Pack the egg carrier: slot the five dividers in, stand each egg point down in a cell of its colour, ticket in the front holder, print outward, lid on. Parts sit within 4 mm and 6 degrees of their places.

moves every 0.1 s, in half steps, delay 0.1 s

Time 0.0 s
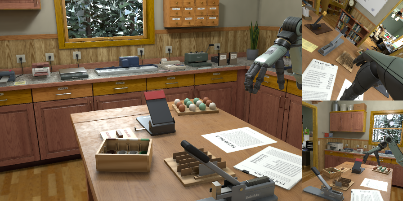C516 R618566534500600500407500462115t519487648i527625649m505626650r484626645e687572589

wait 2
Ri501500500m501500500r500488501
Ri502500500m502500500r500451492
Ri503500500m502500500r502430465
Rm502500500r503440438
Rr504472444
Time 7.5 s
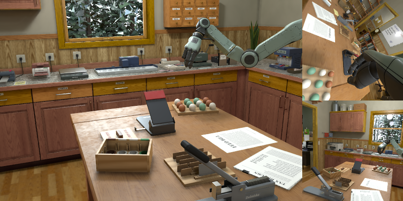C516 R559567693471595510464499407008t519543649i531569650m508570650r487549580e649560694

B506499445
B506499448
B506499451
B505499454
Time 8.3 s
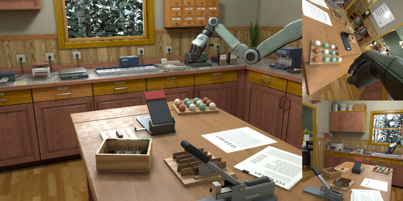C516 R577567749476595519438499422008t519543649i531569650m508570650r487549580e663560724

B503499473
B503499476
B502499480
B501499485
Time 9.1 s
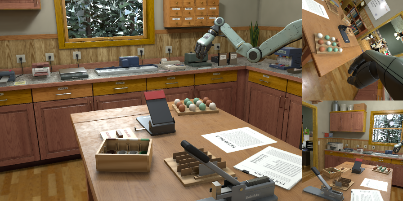C516 R589567769478595522429499430008t519543649i531569650m508570650r487549580e671560733

B504500503
B507500505
R501500502 B510500508
B514500511
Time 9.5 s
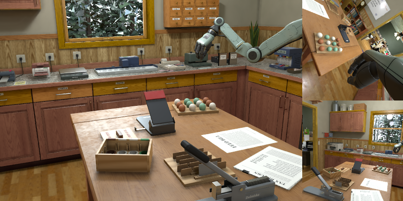C516 R588567770478595522429500430008t519543649i531569650m508570650r487549580e671560735

B516500514
B519500517
B522500518
B525500521
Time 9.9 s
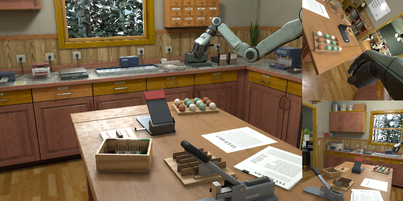C516 R584567773477595521431500428008t519543649i531569650m508570650r487549580e668560740

R498500501 B527501524
B530501527
R499500498 B532501527
B535501528
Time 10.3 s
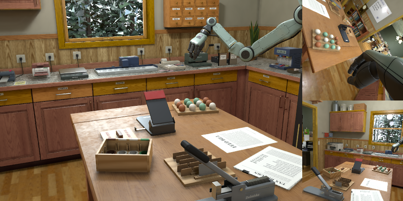C516 R576567776476595520435500424008t519543649i531569650m508570650r487549580e661560748

B538502530
B540502531
B542502531
B545502531
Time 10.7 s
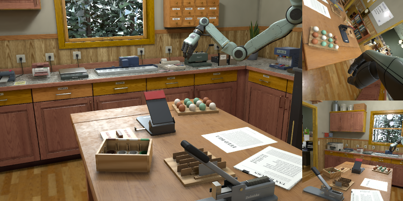C516 R565567780475595518441500419008t519543649i531569650m508570650r487549580e652560758

B547503532
B549503533
B551503532
B553503532
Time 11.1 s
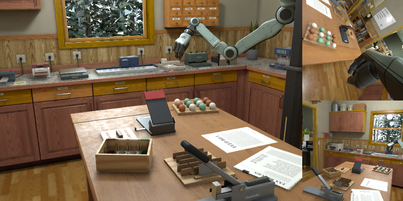C516 R550567782473595515449500414008t519543649i531569650m508570650r487549580e638560770

B555503533
B557503533
B558503534
B559503536
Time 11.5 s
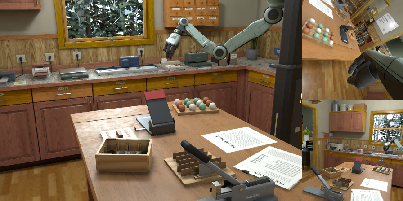C516 R532567785472595512458500409008t519543649i531569650m508570650r487549580e622560782

B561503536
R499500498 B562503537
B563503538
B564503539
